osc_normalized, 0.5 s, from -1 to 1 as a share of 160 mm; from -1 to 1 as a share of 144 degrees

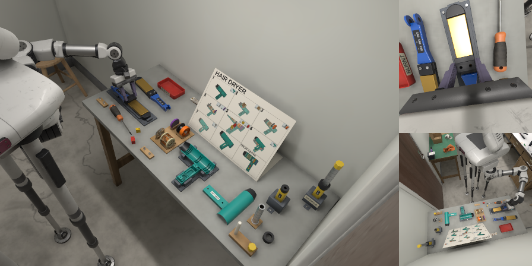R 658 -45 64, -10 -32 -94, -95 30 0, 43. Base. Camera -141 -793 1021, 60 27 -75, 48 -87 7

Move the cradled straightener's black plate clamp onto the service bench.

[-0.237, -0.767, 0.012, 0.000, 0.000, 0.000, 0.32, 0.000, 0.000, 0.000]
